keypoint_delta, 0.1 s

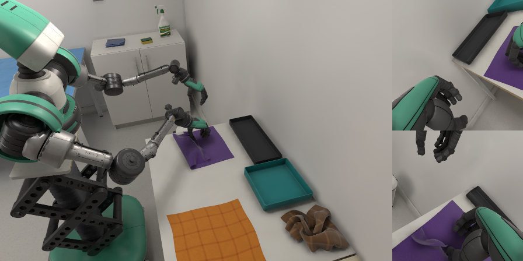R -31 778 928, 5 100 4, 83 -7 56, 31, tips 16 22 124, 21 68 125, 4 67 125, -13 68 122, -27 70 109. L -33 713 1127, -1 100 0, -99 -1 11, 30, tips 15 -25 124, 21 -69 125, 4 -69 125, -12 -69 121, -28 -72 109. Base. Camera 802, -3 63 78, 100 5 0

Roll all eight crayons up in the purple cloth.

R499501500504499502497499497t499502500i500500500m500500500r500500500l500500500 L500500500t500500500i500501500m500500500r500500500l500500500 B500500500
